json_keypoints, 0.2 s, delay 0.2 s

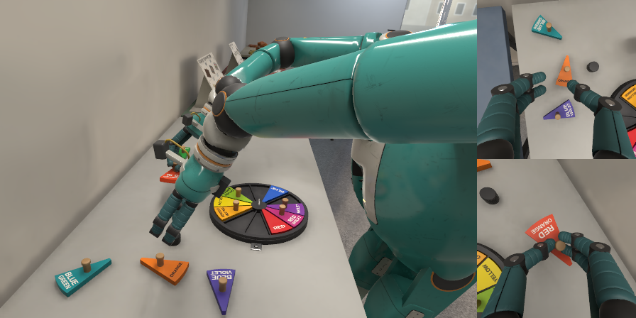R 584 -17 107, 52 30 -80, 79 -53 31, 5, tips 0 -10 145, 12 11 146, -12 13 147. L 510 279 141, 45 -9 -89, -18 -98 1, 32, tips 0 25 146, 12 -24 147, -12 -24 147. Base. Camera 377 701 460, 6 -91 -41, -99 -9 5
{"right": {"points": [521.9, -53.1, 203.0, 574.4, -11.0, 102.9, 593.7, -24.0, 110.6], "thumb": [0.0, -9.7, 145.2], "index": [11.5, 10.7, 146.1], "middle": [-11.5, 13.2, 146.7]}, "left": {"points": [456.3, 289.7, 248.0, 505.5, 253.5, 141.5, 514.7, 304.4, 141.0], "thumb": [0.0, 25.0, 145.5], "index": [11.5, -24.0, 146.5], "middle": [-11.5, -23.8, 146.6]}, "base": [0.0, 0.0, 0.000]}

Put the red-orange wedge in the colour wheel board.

{"right": {"points": [419.0, -10.0, 202.3, 473.5, 31.3, 103.1, 489.0, 20.1, 109.0], "thumb": [0.0, -5.8, 143.6], "index": [11.5, 10.6, 145.9], "middle": [-11.5, 7.4, 144.7]}, "left": {"points": [456.5, 289.7, 247.9, 505.7, 253.5, 141.4, 515.0, 304.6, 141.0], "thumb": [0.0, 25.7, 145.5], "index": [11.5, -23.2, 146.6], "middle": [-11.5, -24.1, 147.1]}, "base": [-0.1, -0.2, 0.000]}
